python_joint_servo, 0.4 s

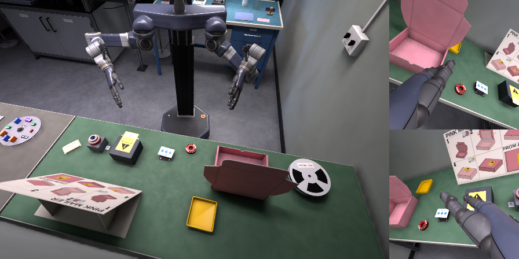R joints 83 91 -72 105 115 -55 60, 483 -220 1102, 6 86 -51, 94 -22 -26, 41, tips 73 89 83, 27 141 100, 4 148 107, -17 140 103, -37 118 91. L joints 61 61 -36 104 84 -91 66, 481 222 1103, 6 -85 -52, -94 -22 26, 28, tips 56 -104 75, 27 -140 101, 4 -153 102, -18 -145 98, -39 -120 89. Torso joints 521. Base. Camera 1158 98 1699, -59 0 -81, -2 100 1
right.servo_j([1.440, 1.582, -1.253, 1.827, 1.999, -0.955, 1.055])
right.gripper.move(0.041)
right.move_thumb(0.073, 0.089, 0.083)
right.move_index(0.027, 0.141, 0.100)
right.move_middle(0.004, 0.148, 0.107)
right.move_ring(-0.017, 0.140, 0.103)
right.move_little(-0.037, 0.118, 0.091)
left.servo_j([1.062, 1.064, -0.635, 1.824, 1.457, -1.596, 1.159])
left.gripper.move(0.028)
left.move_thumb(0.056, -0.104, 0.075)
left.move_index(0.027, -0.140, 0.101)
left.move_middle(0.004, -0.153, 0.102)
left.move_ring(-0.018, -0.145, 0.098)
left.move_little(-0.039, -0.120, 0.089)
torso.move(0.521)
base.move(0.000, 0.000, 0.000)

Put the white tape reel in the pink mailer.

right.servo_j([1.433, 1.546, -1.239, 1.832, 1.961, -0.975, 1.066])
right.gripper.move(0.029)
right.move_thumb(0.055, 0.104, 0.075)
right.move_index(0.026, 0.143, 0.099)
right.move_middle(0.005, 0.153, 0.102)
right.move_ring(-0.017, 0.146, 0.096)
right.move_little(-0.040, 0.123, 0.086)
left.servo_j([1.065, 1.051, -0.641, 1.828, 1.451, -1.593, 1.151])
left.move_index(0.027, -0.143, 0.097)
left.move_ring(-0.018, -0.145, 0.097)
left.move_little(-0.039, -0.122, 0.085)
torso.move(0.525)
